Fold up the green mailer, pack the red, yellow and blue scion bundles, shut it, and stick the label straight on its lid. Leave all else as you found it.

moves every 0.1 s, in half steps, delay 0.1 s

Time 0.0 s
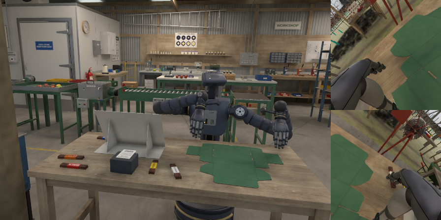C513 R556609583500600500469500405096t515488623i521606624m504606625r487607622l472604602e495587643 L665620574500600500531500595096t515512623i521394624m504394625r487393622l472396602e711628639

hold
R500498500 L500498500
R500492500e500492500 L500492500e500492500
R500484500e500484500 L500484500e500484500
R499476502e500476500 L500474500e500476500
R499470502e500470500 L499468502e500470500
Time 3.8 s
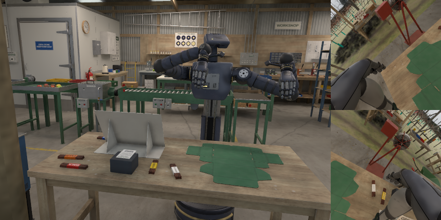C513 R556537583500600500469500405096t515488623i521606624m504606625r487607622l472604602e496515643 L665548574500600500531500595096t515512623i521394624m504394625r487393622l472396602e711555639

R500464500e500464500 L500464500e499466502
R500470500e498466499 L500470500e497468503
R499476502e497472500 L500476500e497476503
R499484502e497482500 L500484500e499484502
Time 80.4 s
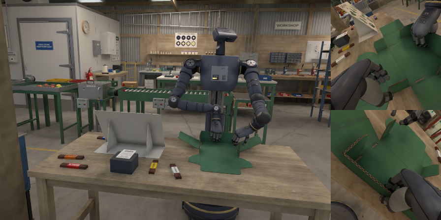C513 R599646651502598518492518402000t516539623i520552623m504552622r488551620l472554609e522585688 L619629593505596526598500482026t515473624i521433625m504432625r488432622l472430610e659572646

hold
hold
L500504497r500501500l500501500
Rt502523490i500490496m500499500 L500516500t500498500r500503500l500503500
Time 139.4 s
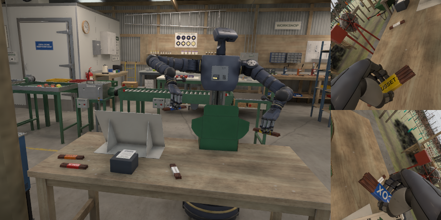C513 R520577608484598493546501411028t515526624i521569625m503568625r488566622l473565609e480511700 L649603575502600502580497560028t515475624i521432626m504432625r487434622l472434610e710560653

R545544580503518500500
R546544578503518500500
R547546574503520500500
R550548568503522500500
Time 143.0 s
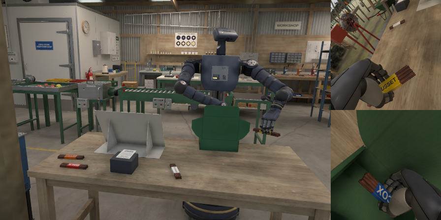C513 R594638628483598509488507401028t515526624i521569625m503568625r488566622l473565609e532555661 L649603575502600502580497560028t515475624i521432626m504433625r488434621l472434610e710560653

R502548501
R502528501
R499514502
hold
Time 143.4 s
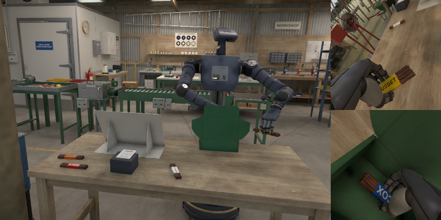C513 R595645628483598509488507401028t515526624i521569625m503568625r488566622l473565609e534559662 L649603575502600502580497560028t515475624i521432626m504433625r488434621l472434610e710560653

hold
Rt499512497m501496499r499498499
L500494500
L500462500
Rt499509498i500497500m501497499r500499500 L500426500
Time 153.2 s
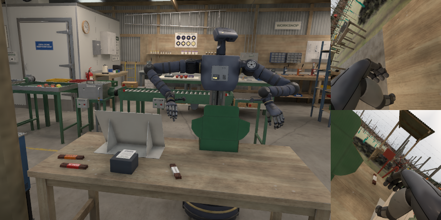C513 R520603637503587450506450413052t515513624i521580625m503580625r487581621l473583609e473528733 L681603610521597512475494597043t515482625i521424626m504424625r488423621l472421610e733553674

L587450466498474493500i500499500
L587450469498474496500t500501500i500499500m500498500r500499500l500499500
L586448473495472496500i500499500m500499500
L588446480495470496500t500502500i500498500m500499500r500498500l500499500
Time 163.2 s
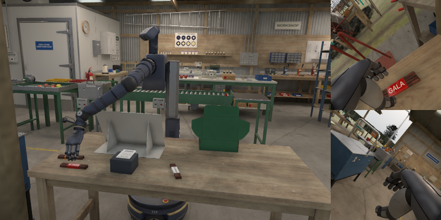C513 R383603808451587491415450485052t515513624i521580625m503580625r487581621l473583609e472529865 L381633550501600504516496599054t515487625i521419625m504419625r488419621l472416609e451541594

hold
hold
L497528497500504500500
L497556497500508500500t500499500r500501500l500502500
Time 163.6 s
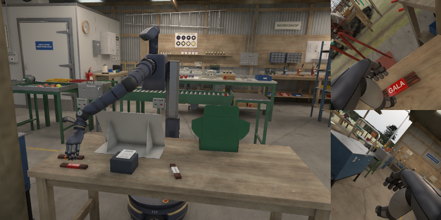C513 R383603808451587491415450485052t515513624i521580625m503580625r487581621l473583609e472529865 L381635550500600503517497598054t515487625i521419625m504419625r488419621l472416609e450543594

L498560499500510500500i500501500m500501500
L498546499500506500500t500497500i500504500m500504500r500503500l500503500
L498530499t500496500i500502500m500501500l500503500
L500518500t500498500i500502500m500502500l500502500
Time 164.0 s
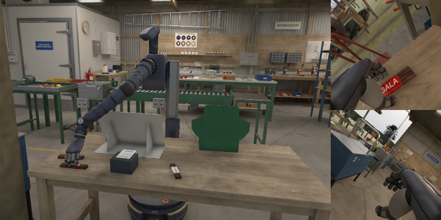C513 R383603808451587491415450485052t515513624i521580625m503580625r487581621l473583609e472529865 L381645550501600504522496597050t515486625i521421625m504421625r488420621l472419609e448550597

Lt500496500i500502500
L500502500t500500499i500501500
Lm500501500
Lt500497500i500504500m500504500r500504500l500503500
Lt500489501i500512500m500512500r500512500l500511500
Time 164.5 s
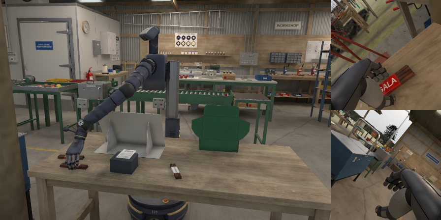C513 R383603808451587491415450485052t515513624i521580625m504580625r487581621l473583609e472529865 L381647550501600504522496597046t515483624i521423626m504422625r488421621l472420609e447552598

Li500512500m500512500l500511500
Lt500499500i500501500m500501500
Lt500495498i500502499m500500499r500505500l500505500
Lt501490497i500504498m500501498
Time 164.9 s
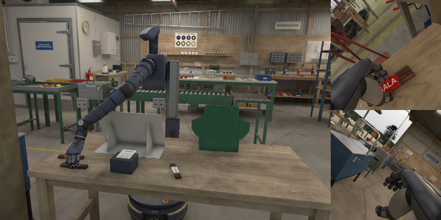C513 R383603808451587491415450485052t515513624i521580625m503580625r487581621l473583609e472529865 L380647550501600504522496597032t515477625i521431626m504431626r488433621l472431609e447552598

Lt501489497i500506498m500503499r500501500
Li500506499r500502499
Li500507499m500502500
hold
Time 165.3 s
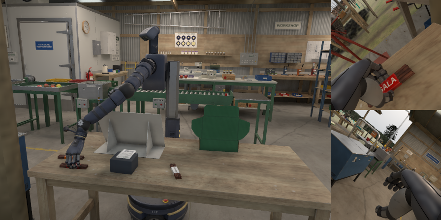C513 R383603808451587491415450485052t515513624i521580625m503580625r487581621l473583609e472529865 L380647550501600504522496597028t516474624i521431625m504432625r488434621l472434610e447552598

Lt500491498
L500494503r500501500
L499464504500502500500
L498432509500504500500
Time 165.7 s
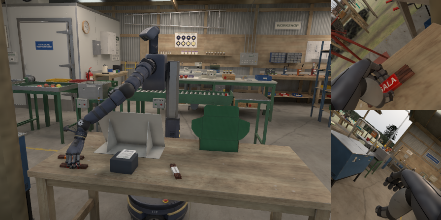C513 R383603808451587491415450485052t515513624i521580625m503580625r487581621l473583609e472529865 L380646550501600504522496597028t516475624i521432625m504432625r488434621l472434610e448549597

L497420526500506500500
L493424549500510500500
L486432569501516498500
L483440582501518498500
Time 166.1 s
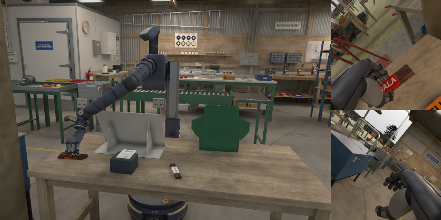C513 R383603808451587491415450485052t515513624i521580625m504580625r487581621l473583609e472529865 L380631555501600503527497596028t515475624i521432625m504432625r487434622l472434610e453539593

L482444587501520498500
L482442587501520498500
L483442588503520500500
L483442588503520500500
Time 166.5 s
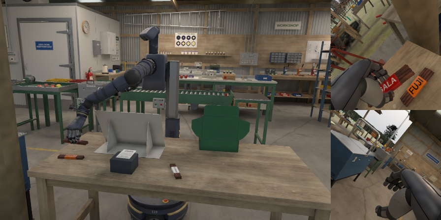C513 R383603808451587491415450485052t515513624i521580625m503580625r487581621l473583609e472529865 L376618574502600503540497591028t515475624i521432625m504432625r487434622l472434610e456530591

L483442588501520498500
L482442587501522498500t499491498r500503499
L482442587500522500500
L482442587500520500500
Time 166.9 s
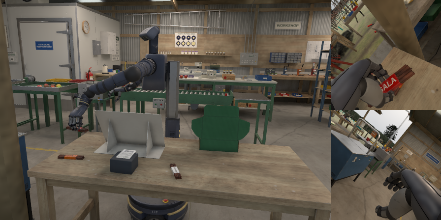C513 R383603808451587491415450485052t515513624i521580625m503580625r487581621l473583609e472529865 L372604595503600503556496583028t515475624i521432625m504432625r487434621l472434610e457526590

L483444588501520498500
L483444588503520500500
L483448588503520500500e474516507
L486452588501520498500
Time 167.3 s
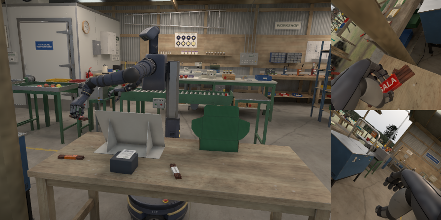C513 R383603808451587491415450485052t515513624i521580625m503580625r487581621l473583609e472529865 L369593612503600503566496575028t515475624i521432625m504432625r487434621l472434610e454529591

L488460589501520498500
L492470590501520498500
L496480591500520500500
L501488592500520500500
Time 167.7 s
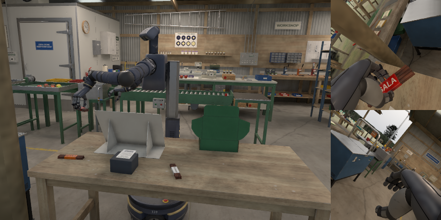C513 R383603808451587491415450485052t515513624i521580625m503580625r487581621l473583609e472529865 L367584632505600503577495564028t515475624i521432625m504432625r487434621l472434610e446535594

L505500593501520498500
L508510593501520498500
L512520594500520500500
L515526594500520500500
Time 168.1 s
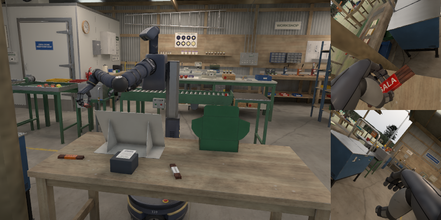C513 R383603808451587491415450485052t515513624i521580625m503580625r487581621l473583609e472529865 L368584654505600502586494550028t515475624i521432625m504432625r487434621l472434610e434546602

L518532596501520498500e457542542
L518538596503518500500e458542546
L520540598503518500500e460544550
L521540596501520498500
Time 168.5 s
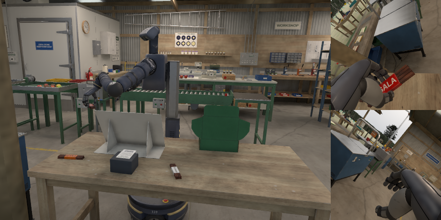C513 R383603808451587491415450485052t515513624i521580625m503580625r487581621l473583609e472529865 L372590673506600502592494539028t515475624i521432625m504432625r487434621l472434610e427553609

L521538596500520500500
L521540596500520500500
L521540596500520500500
L519540595501520498500e473536569
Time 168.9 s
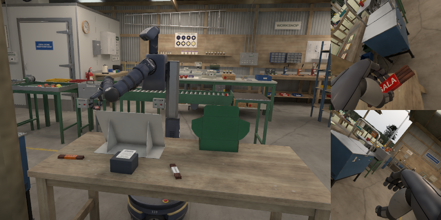C513 R383603808451587491415450485052t515513624i521580625m503580625r487581621l473583609e473529865 L377600696506600501597494523028t515475624i521432625m504432625r487434621l472434610e418566626

L521540596501518498500e475532567
L521540596502518501500e478530570
L519538595502520501500
L519538595501520498500i499506499m500503499r501502499
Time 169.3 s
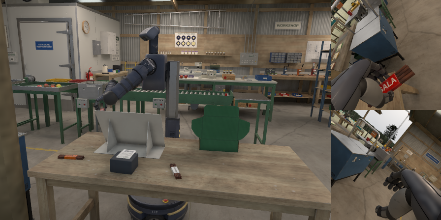C513 R383603808451587491415450485052t515513624i521580625m503580625r487581621l473583609e473529865 L382609717507600500599493509028t515475624i521432625m504432625r487434621l472434610e413573642

L521540596501520498500
L519538589502518501500
L510522556502510501500e494508545
L504506519
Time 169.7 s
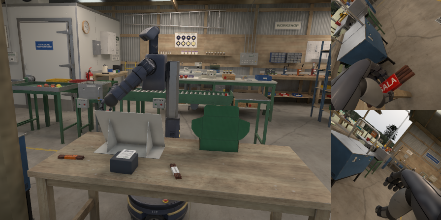C513 R383603808451587491415450485052t515513624i521580625m504580625r487581621l473583609e473529865 L386617737507600500600493495028t515475624i521432626m504432625r488434621l472434610e412577656

hold
hold
hold
hold
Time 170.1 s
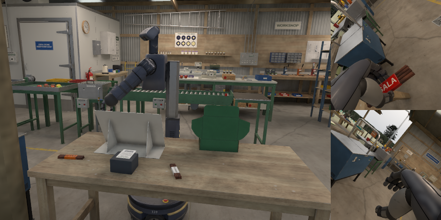C513 R383603808451587491415450485052t515513624i521580625m503580625r487581621l473583609e473529865 L386618738507600500600493494028t515475624i521432626m504432625r488434621l472434610e412577656

B498500501
B492500503
B484500507
B475500512
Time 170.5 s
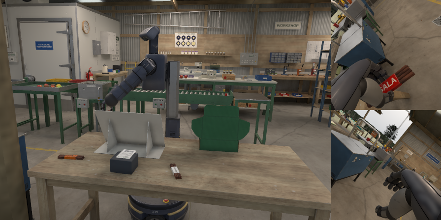C513 R384603808451587491414450485052t515513624i521580625m503580625r487581621l473583609e475529865 L388618737507600500600493495028t515475624i521432626m504432625r488434621l472434610e416577655

B467499516
B459499519
B452499520
B446499522
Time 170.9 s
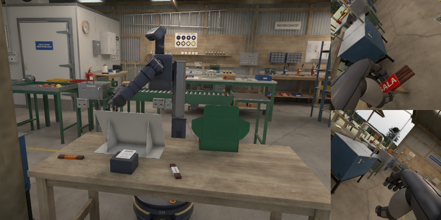C513 R396603801452587489415450480052t515513624i521580625m503580625r487581621l473583609e484529863 L403618731507600500600493500028t515475624i521432626m504432625r488434621l472434610e437577649

R503498500 L503498500 B441499525
B437498527
B434498529
B431498529
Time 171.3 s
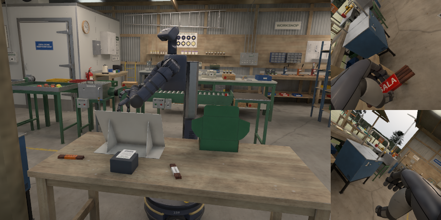C513 R417603791453587485417450474052t515513624i521580625m504580625r487581621l473583609e500529860 L429618722507600501599493508028t515475624i521432626m504432625r488434621l472434610e470577643

B430498528
B430498529
B431498529
B433498528
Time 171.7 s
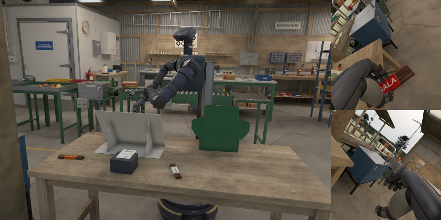C513 R442603783454587481420450467052t515513624i521580625m503580625r487581621l473583609e519529859 L461617715507600502598493517028t515475624i521432626m504432625r488434621l472434610e508577641

B436498527
B440499525
B445499522
B451499521
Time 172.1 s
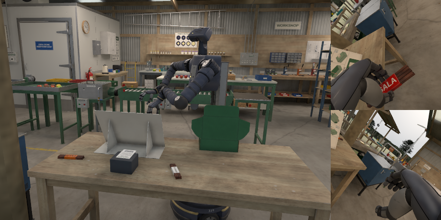C513 R465603778456587477423450460052t515513624i521580625m503580625r487581621l473583609e535529859 L489617712507600502597493524028t515475624i521432626m504432625r488434621l472434610e541577641

B458499519
R497502500 B466499515
B474499511
Lr500501500 B482500507
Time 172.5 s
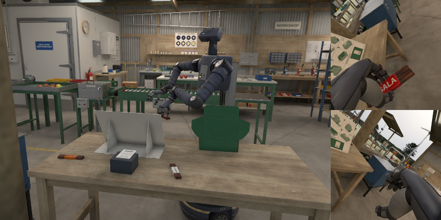C513 R479603775457587475425450456052t515513624i521580625m503580625r487581621l473583609e544529860 L507617710506600502595493530028t515475624i521432626m504432625r488434621l472434610e561577642

B490500503
B497500503
B500500509
B501500518
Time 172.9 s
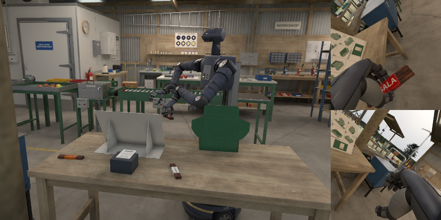C513 R483603775457587474426450456052t515513624i521580625m503580625r487581621l473583609e546529860 L511617710506600502595493531028t515475624i521432626m504432625r488434621l472434610e564577642

B500500528
R501498496 B500500536
L504498498 B500500543
B500500550
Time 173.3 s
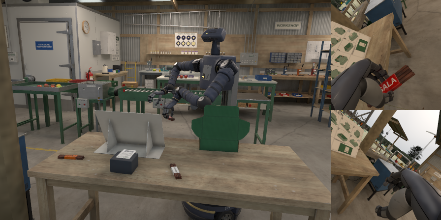C513 R479603762460587470430450449052t515513624i521580625m503580625r487581621l473583609e532529852 L514617701506600503592493539028t515475624i521432626m504432625r488434621l472434610e575577637

B500500558
R500500497 B500500564
L501500498 B500500569
B500500573
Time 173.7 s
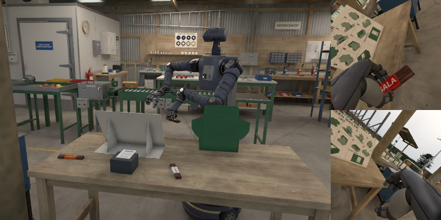C513 R477603737466587464440450437052t515513624i521580625m503580625r487581621l473583609e512529834 L522617683506600504583493555028t515475624i521432626m504432625r488434621l472434610e594577632

B500500577
B500500579
B500500581
L501498498 B500500582
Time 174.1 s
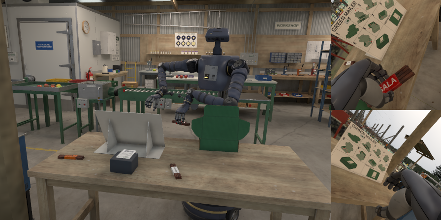C513 R481603705475587457456450425052t515513624i521580625m503580625r487581621l473583609e492529807 L537618663505600505568493573028t515475624i521432626m504432625r488434621l472434610e620577630

B500500582
B500500580
B500500577
B500500574
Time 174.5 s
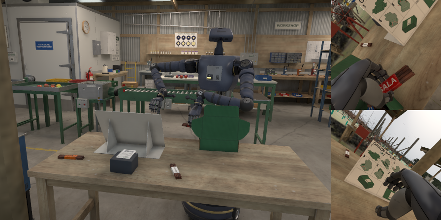C513 R493603673487587452476450417052t515513624i521580625m503580625r487581621l473583609e479529775 L558617646503600506548493587028t515475624i521432626m504432625r488434621l472434610e646577634

B500500570
B500500565
L499500502 B500500558
B500500551
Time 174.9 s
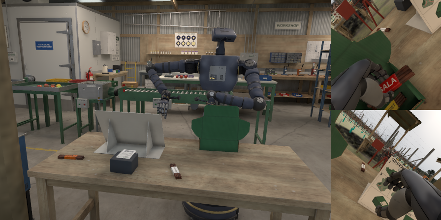C513 R509603650497587450494450413052t515513624i521580625m504580625r487581621l473583609e474529748 L578617636502600507529493595028t515475624i521432626m504432625r488434621l472434610e666577642

B500500544
B500500537
R499500502 B500500528
B500500519
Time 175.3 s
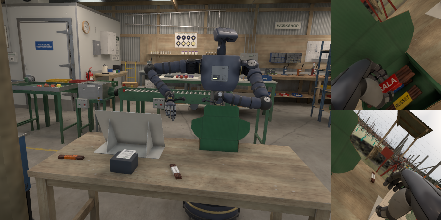C513 R520603638502587450504450413052t515513624i521580625m503580625r487581621l473583609e474529734 L590617633501600507518493598028t515475624i521432626m504432625r488434621l472434610e675577648

R497500503 B500500510
L497500500
hold
hold
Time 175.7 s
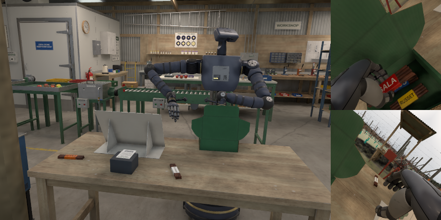C513 R523603635504587450507450414052t515513624i521580625m503580625r487581621l473583609e474529729 L594618632501600507514493599028t515475624i521432626m504432625r488434621l472434610e678577650

hold
hold
L502516504500514500500
L505532507500526500500
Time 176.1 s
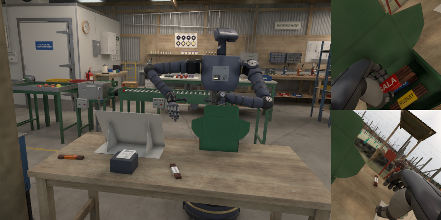C513 R523603635504587450507450414052t515513624i521580625m503580625r487581621l473583609e474529729 L593618632501600507514493599028t515475624i521432626m504432625r488434621l472434610e678577650

L506540508500528500500
L505542507500526500500
L503550503500518500500
L502554501500510500500
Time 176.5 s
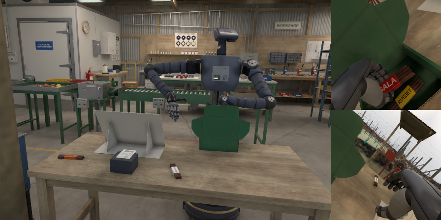C513 R523603635504587450507450414052t515513624i521580625m503580625r487581621l473583609e474529729 L594626633503600507533493594028t515475624i521432626m504432625r488434621l472434610e683577651

L500556503e504510511
L500552500e499510510
L500540500e498510509
L500526500
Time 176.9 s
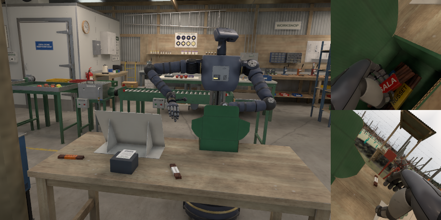C513 R523603635504587450507450414052t515513624i521580625m503580625r487581621l473583609e474529729 L595639634503600507538493592028t515475624i521432626m504432625r488434621l472434610e684580654

L499512502
hold
hold
hold
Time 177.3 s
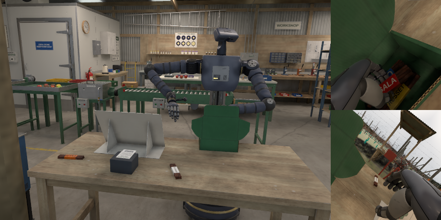C513 R523603635504587450507450414052t515513624i521580625m503580625r487581621l473583609e474529729 L594641634503600507538493592028t515475624i521432626m504432625r488434621l472434610e683580655

R505498494501488508500l500499500
R509496486502474520500i500499500r500499500 Lt501493499i500505499
R510494485502470523500 L501500498t500498500i500502500m500501500r500501500
R510494485502470523500t500502500 Lt500501500i500499500m500499500r500499500l500499500
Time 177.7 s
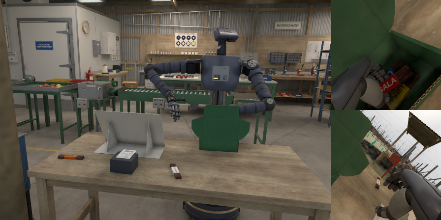C513 R524603633502587452522452415052t515513624i521580625m504580625r487580621l473582609e474528729 L594641634503600507538493592028t515476624i521432626m504433625r488434621l472434610e683580655

R510494485502470523500t500501500m500499500 Lt500502500i500498500m500497500r500497500l500497500
R510494485500468521500t500501500 L500496500t500499500i500500499m500499500r500499500l500499500
R509494486500468521500 L500482500t500500499i500499500m500499500r500499500l500499500
R509496486499470520500t500501500l499499500 L502466501t500502500i500497500m500498500r500498500l500498500
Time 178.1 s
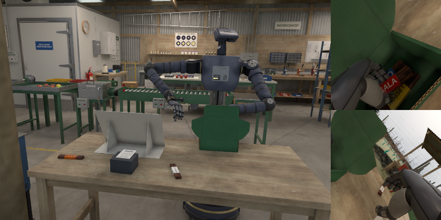C513 R526602630499588453549459423050t515514625i521579625m504579625r487580621l473582609e474527727 L594641634503600507537493592032t515477624i521430625m504431625r488432621l472432610e683580655

R510496485497470519500i500499500 L502446501500502500500t500502500i500496500m500497500r500496500l500496500
R509496486497468519500r500499500l500499500 L504434501499504502500r500495500l500492500
R507494488497468519500 L507438504494510500500t500501500i500499500e518474481
R509496489497468519500t500501500 L513452506490518502500m500499500
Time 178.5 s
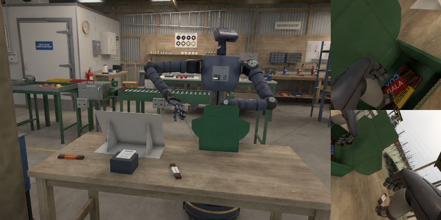C513 R528600626497587450573468440049t516515625i521579625m504579625r487579621l473581609e474524721 L595627634502600504541495591036t515478624i521427625m504428625r488427621l472425610e686576651

R509496489496468517500m500499500 L519464508487524502500
R509496489494466516500r500499500l500499500 L525472511486526504500
R509498489493466515500t499500500i500499500 L526476509486530504500
R509498489493466515500t499501500 L526480509483532504500
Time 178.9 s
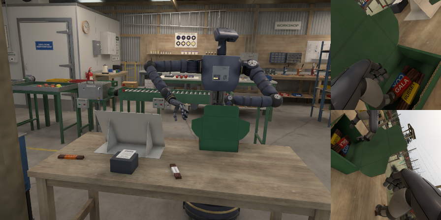C513 R530600624499585447588476459048t516516625i521579625m504578625r487579621l473581609e475522717 L599621635500600495556504583037t515479624i521427625m504427625r488427621l472424610e693572651

R508498491491466514500m500499500 L528482510483532504500
R508498491490466512500t500501500r500499500 L529482512483532504500
R509498492491466511500i500499500 L529482512483534504500e556464511
R509498492491466511500l500499500 L528482510483534504500e555462512
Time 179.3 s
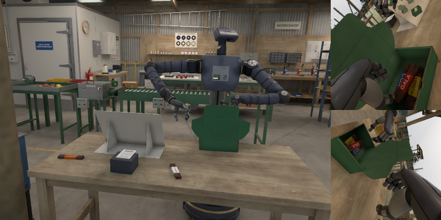C513 R532599622506581441598484488046t515516625i521578625m504578625r487578621l473580609e476525713 L606616637493598481576517563037t515479624i521427625m504427625r488427621l472424610e709565653

R508500494489466509500 L528484508483532504500e554462517
R508500494486466507500t500501500r500499500 L528484508482532506500e553462521
R508500494486466507500i500499500m500499500 L529484506481532504500
R508500496486466507500l500499500 L530484507482532503500
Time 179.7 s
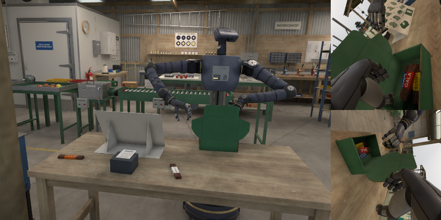C513 R534599620515577437599490511045t515517625i521577625m504577625r487577622l473580609e476526710 L611613638485595472587526542037t515479624i521427625m504427625r488427621l472424610e717558656

R508500496486466504500 L529484506483532504500
R508502496486466504500t500501500 L527486505483532504500
R508502496486466501500m500499500 L527486502482532503500
R508502499483468499500r500499500l500499500 L527486502482532503500
